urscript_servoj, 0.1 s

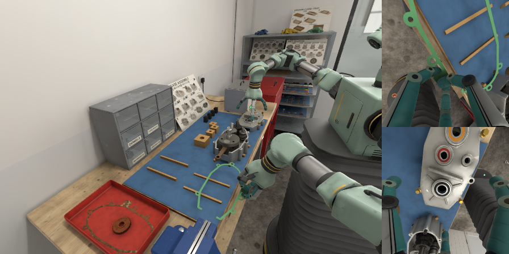R joints 118 51 -115 113 -105 98 55, 446 -264 114, 0 0 -100, -89 46 0, 142, tips 0 -94 140, 81 47 139, -82 47 140. L joints 92 69 -97 134 -140 84 34, 452 290 46, 44 -9 -89, 88 -17 45, 11, tips 0 -8 128, 15 -9 147, -14 -7 146. Torso joints 354. Base. Camera 461 789 567, 30 -83 -47, -95 -31 -6
servoj([2.0623, 0.8843, -1.9989, 1.9760, -1.8276, 1.7028, 0.9630]) # right
rq_move(0) # right
set_thumb([0.000, -0.094, 0.140]) # right
set_index([0.081, 0.047, 0.139]) # right
set_middle([-0.082, 0.047, 0.140]) # right
servoj([1.6067, 1.2105, -1.6902, 2.3364, -2.4381, 1.4583, 0.5984]) # left
rq_move(235) # left
set_thumb([0.000, -0.008, 0.128]) # left
set_index([0.015, -0.009, 0.147]) # left
set_middle([-0.014, -0.007, 0.146]) # left
set_torso([0.354])
set_base([0.000, 0.000, 0.0000])

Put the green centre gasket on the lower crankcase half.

servoj([2.0631, 0.8847, -1.9987, 1.9770, -1.8276, 1.7033, 0.9634]) # right
servoj([1.6447, 1.2082, -1.6840, 2.3222, -2.3820, 1.4886, 0.5496]) # left
rq_move(239) # left
set_index([0.014, -0.008, 0.147]) # left
set_middle([-0.012, -0.007, 0.146]) # left
set_base([0.000, 0.000, 0.0003])
